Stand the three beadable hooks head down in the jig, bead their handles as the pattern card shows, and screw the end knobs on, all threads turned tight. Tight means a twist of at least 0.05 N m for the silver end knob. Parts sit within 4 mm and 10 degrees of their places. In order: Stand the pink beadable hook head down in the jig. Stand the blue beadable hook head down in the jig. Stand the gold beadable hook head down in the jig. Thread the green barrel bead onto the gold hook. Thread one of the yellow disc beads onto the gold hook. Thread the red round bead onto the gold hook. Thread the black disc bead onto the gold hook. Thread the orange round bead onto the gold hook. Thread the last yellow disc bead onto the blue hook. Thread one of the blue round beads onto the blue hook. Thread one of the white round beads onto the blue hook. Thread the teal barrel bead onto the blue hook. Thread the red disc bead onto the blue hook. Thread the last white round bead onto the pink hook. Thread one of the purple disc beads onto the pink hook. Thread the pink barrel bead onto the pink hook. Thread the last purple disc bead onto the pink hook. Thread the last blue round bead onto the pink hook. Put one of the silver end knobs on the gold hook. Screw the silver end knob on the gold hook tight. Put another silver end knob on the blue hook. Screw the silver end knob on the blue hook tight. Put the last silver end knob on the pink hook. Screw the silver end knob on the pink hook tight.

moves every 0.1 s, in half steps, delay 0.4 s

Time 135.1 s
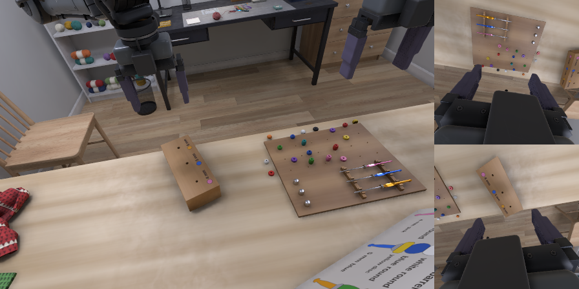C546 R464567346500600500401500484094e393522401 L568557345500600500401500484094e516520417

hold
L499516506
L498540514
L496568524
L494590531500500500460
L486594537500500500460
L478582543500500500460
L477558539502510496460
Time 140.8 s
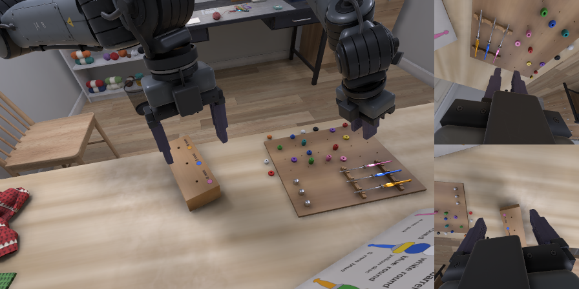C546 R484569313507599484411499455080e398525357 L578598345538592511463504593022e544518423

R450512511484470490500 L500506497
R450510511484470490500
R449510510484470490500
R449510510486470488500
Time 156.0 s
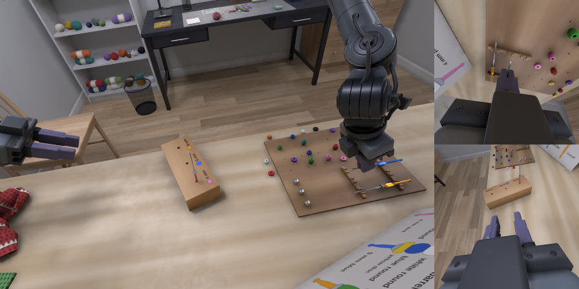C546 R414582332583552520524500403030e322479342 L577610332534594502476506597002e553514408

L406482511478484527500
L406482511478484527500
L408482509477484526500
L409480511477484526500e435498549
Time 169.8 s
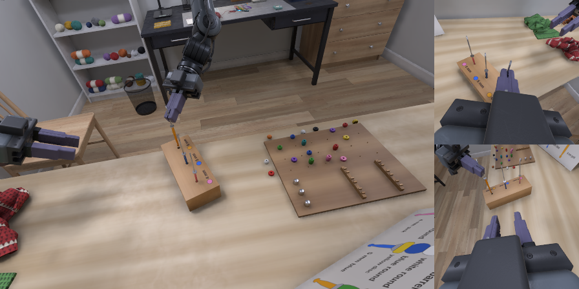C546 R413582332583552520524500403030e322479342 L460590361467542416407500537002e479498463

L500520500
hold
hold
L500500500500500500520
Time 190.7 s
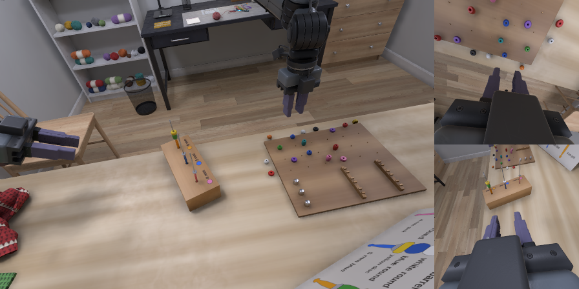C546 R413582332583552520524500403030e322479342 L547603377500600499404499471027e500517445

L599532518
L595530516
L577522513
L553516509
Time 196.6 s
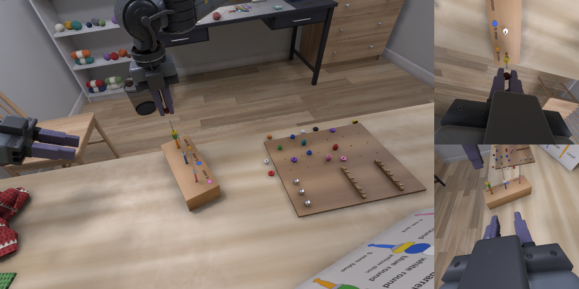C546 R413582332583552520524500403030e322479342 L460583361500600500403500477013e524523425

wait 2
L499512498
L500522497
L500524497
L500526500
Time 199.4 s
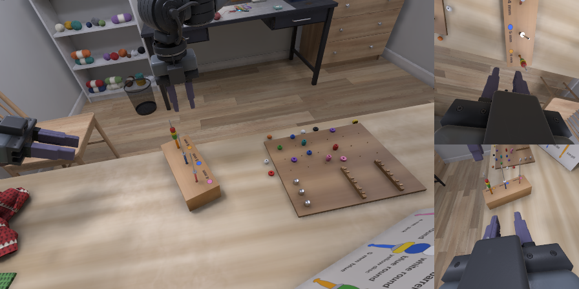C546 R413582332583552520524500403030e322479342 L474582364499600500403499478030e529519436

L597542522e474488528
L597542522500502500500e478492517
L596544524e483496508
L596544521500502497500e497500500
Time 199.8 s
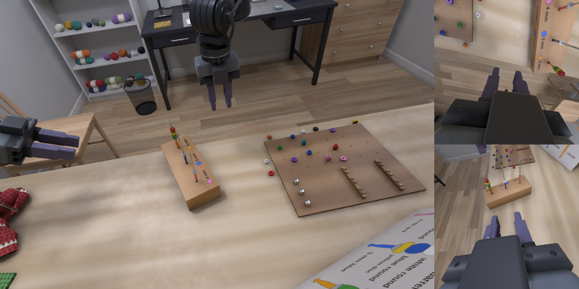C546 R414582332583552520524500403030e322479342 L497588369500600500402500479030e526512452

L597542522500502497500e511504494
L596540521e521504488
L597540520500502500500
L596542521
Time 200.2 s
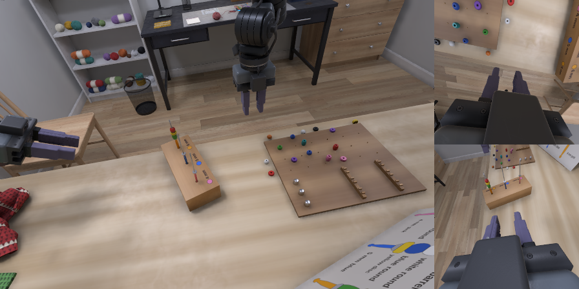C546 R413582332583552520524500403030e322479342 L518598374499600500402499480030e520510456

L596542524
L597542522500502500500
L592540519
L574532515
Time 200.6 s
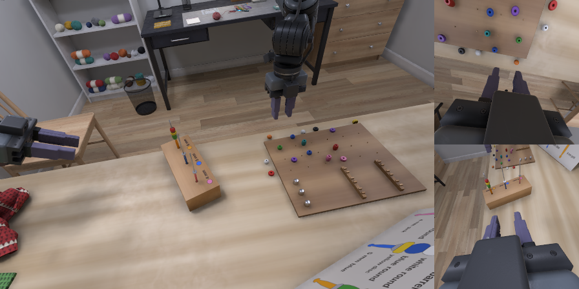C546 R413582332583552520524500403030e322479342 L540607379500600500402500482030e524511454

L551522513
L526510507
hold
hold
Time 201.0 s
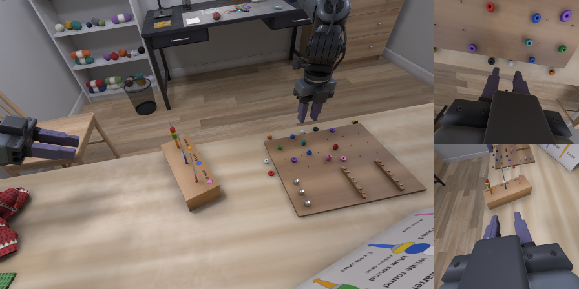C546 R414582332583552520524500403030e322479342 L561617384499600500401499483030e534512449

hold
hold
hold
L497502500
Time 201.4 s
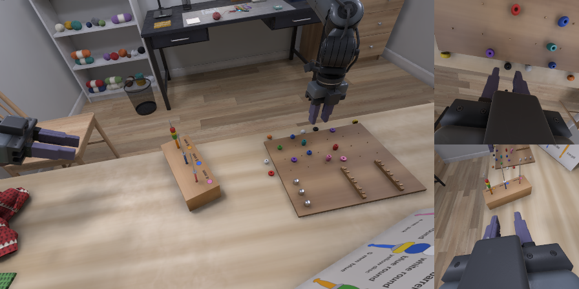C546 R413582332583552520524500403030e322479342 L568620386499600500401499483030e537512447

hold
hold
hold
L500516503
L498532507
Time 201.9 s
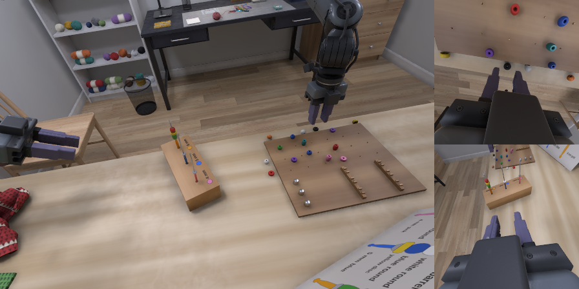C546 R413582332583552520524500403030e322479342 L567620386500600500401500483030e537512447

L498536504500500497500
L500530500
L500518500500500500500
hold
hold
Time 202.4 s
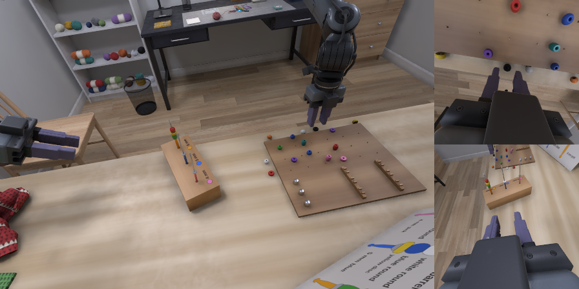C546 R414582332583552520524500403030e322479342 L567623386499600500401499483030e537513445

L500500500500500500470
hold
L500500500
hold
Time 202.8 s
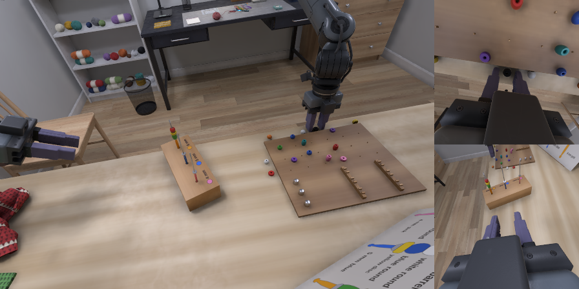C546 R414582332583552520524500403030e322479342 L567628386500600500401500483030e537514443

hold
hold
hold
hold
L500476500
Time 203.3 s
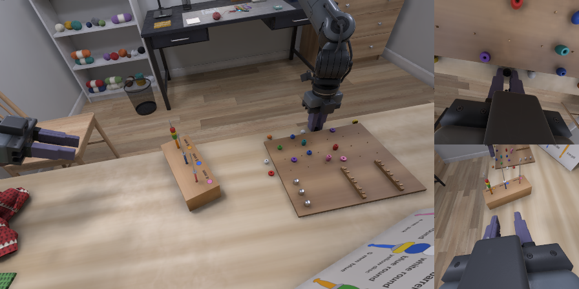C546 R413582332583552520524500403030e322479342 L567628386500600500401500483016e537513443

L497448500
L483426498500498500500
L464416493
L439426487500496500500
L419444482501494502500
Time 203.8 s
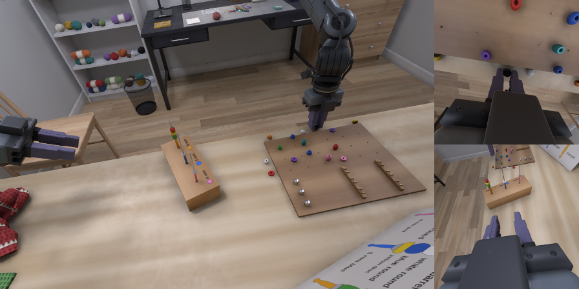C546 R413582332583552520524500403030e322479342 L567624386500600500401500483016e537513445

L407458479501496502500
L403464478500496500500
L401466479500496500500
L400466480500496500500
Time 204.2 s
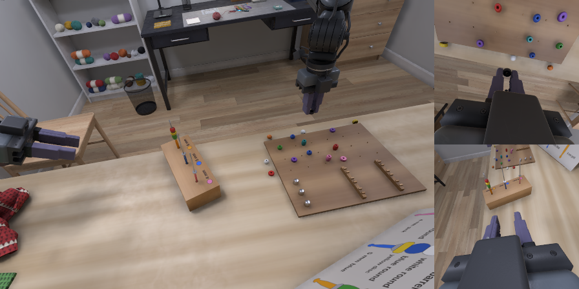C546 R414582332583552520524500403030e322479342 L557607384501600500402501481016e532510453

L403466478498496501500
L403466478500496503500
L403466478500496500500
L400466477500496500500
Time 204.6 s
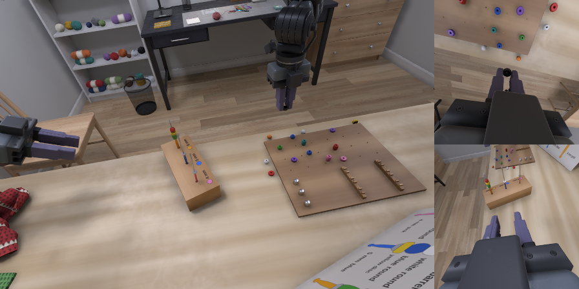C546 R413582332583552520524500403030e322479342 L536599380501600500403501478016e521510456

L404466479500496500500
L402466476498496501500
L401468479500496503500
L400472480501496502500
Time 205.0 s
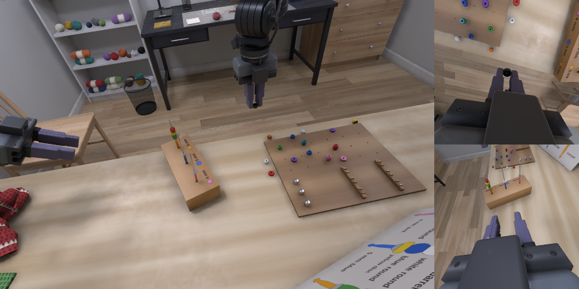C546 R413582332583552520524500403030e322479342 L514591375501600500403501474016e519509458

L396478478501496502500
L399486476500496500500
L397496477
L401504479500498503500
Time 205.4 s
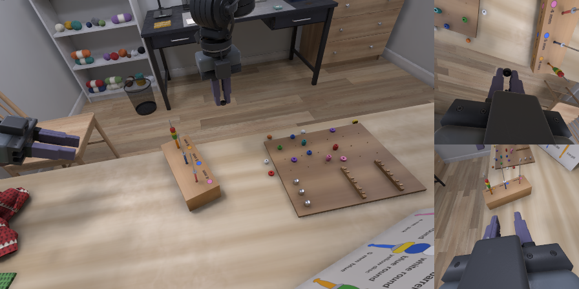C546 R414582332583552520524500403030e322479342 L492584370500600500404500471016e528512452

L421508484500496503500
L444506488
L474504493
L490500497
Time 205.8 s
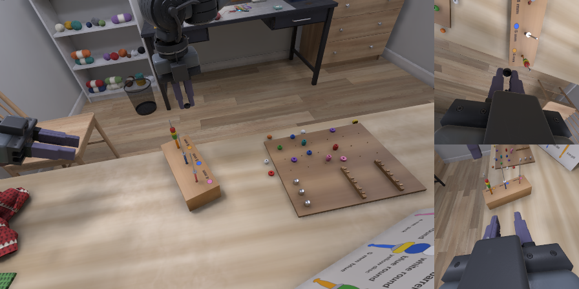C546 R414582332583552520524500403030e322479342 L470582365501600500405501469016e530520434

L498500501
hold
L500502500
L500514500
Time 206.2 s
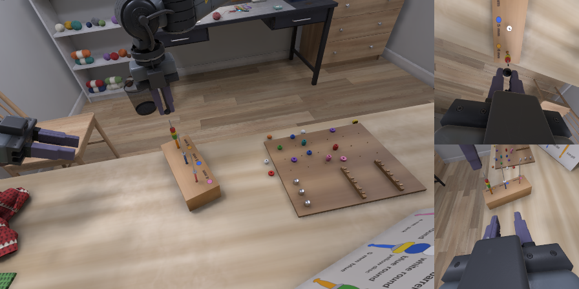C546 R413582332583552520524500403030e322479342 L460583363500600500406500467016e525523425

L500526497
L500530497
L500532500
L501536502
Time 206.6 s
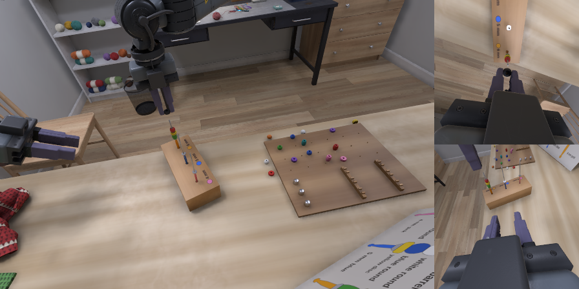C546 R413582332583552520524500403030e322479342 L460584363500600500406500467016e525523425

L502538503500500500510
L500524503
hold
hold
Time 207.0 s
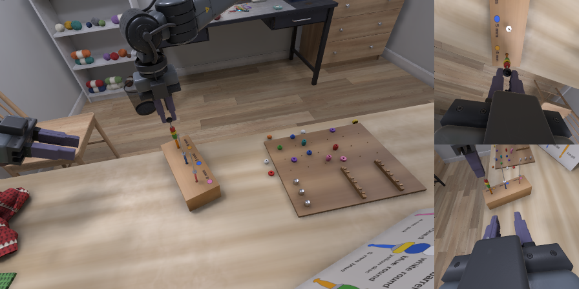C546 R413582332583552520524500403030e322479342 L460591363500600500406500467016e526524422

hold
L500500500
hold
hold
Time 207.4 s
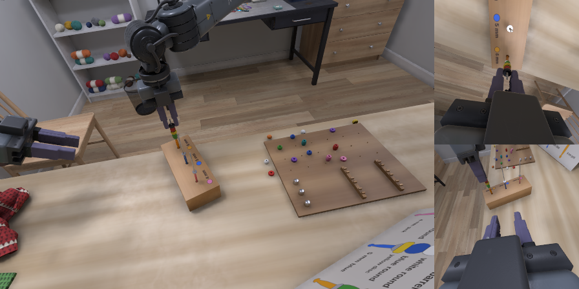C546 R413582332583552520524500403030e322479342 L460595363500600500406500467017e527524421

L500474500
L504450502501500502500
L526442507508498504500
L552446515515496506500e434484594
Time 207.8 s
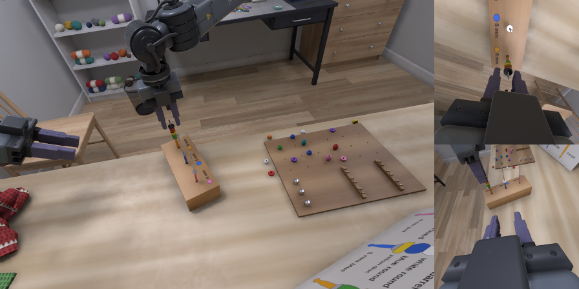C546 R413582332583552520524500403030e322479342 L460595363500600500406500467026e527524421

L577472520519494508500
L596502524521494507500
L602524526521494507500
L597538525521494507500
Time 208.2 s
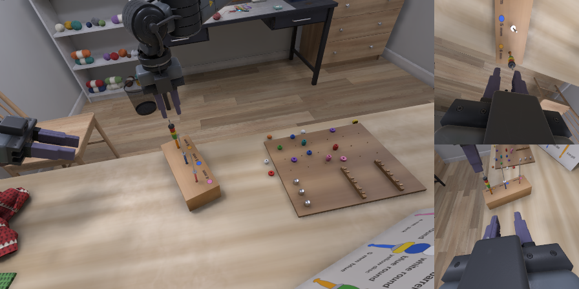C546 R413582332583552520524500403030e322479342 L464584364498600504406499466026e524523428

L591550525521494507500
L586558521521494507500
L583562521521494507500
L580562521519496508500
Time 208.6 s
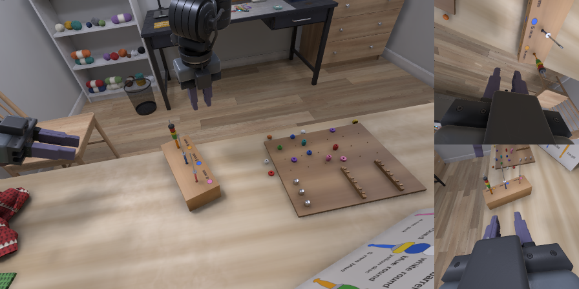C546 R414582332583552520524500403030e322479342 L484585369490598519408498461026e502517446

L580562521519496508500
L582560519519494508500
L582560519519494508500
L576556519519494508500
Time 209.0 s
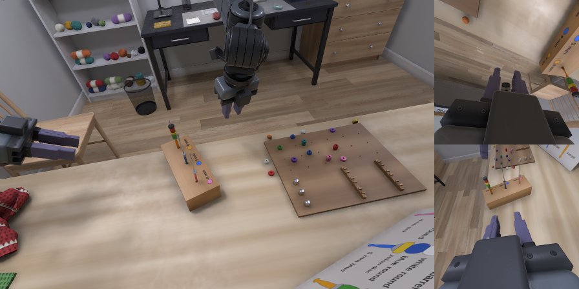C546 R413582332583552520524500403030e322479342 L503598374483593533410499457026e490518439

L562544514515496506500
L545532508510498503500
L522516505
L507504502
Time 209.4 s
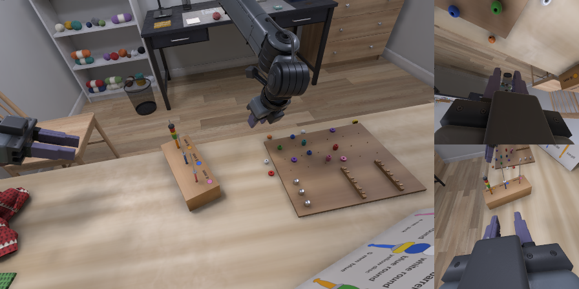C546 R413582332583552520524500403030e322479342 L520612379475585546412499453026e496523426

hold
hold
L499514498508498504500
L498526497515498509500
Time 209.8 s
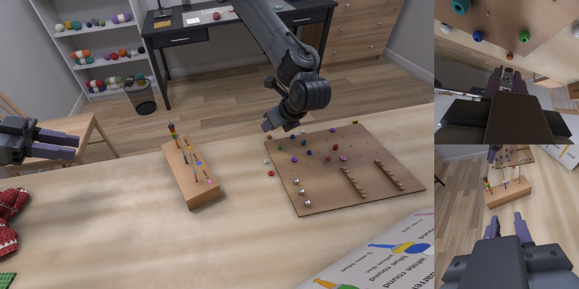C546 R414582332583552520524500403030e322479342 L529617381472582551413500452026e504525418

L501532494511500507500
L502534499504500502500
L500522503
hold
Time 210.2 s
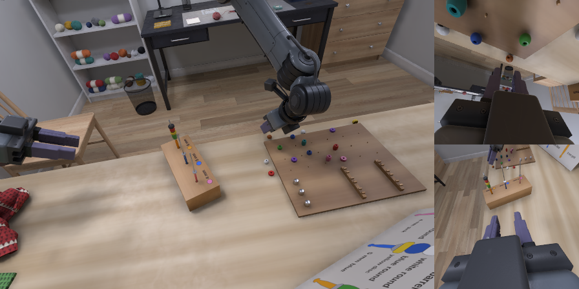C546 R413582332583552520524500403030e322479342 L528620381470579554413500451026e506526416

hold
L500500500500500500474
hold
L499502498
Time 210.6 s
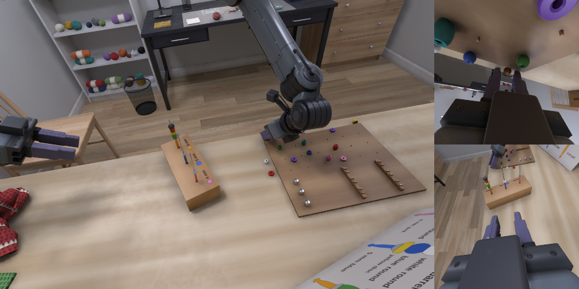C546 R413582332583552520524500403030e322479342 L528625380468576556413500451026e511526410

hold
hold
hold
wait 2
L502478499496500498500
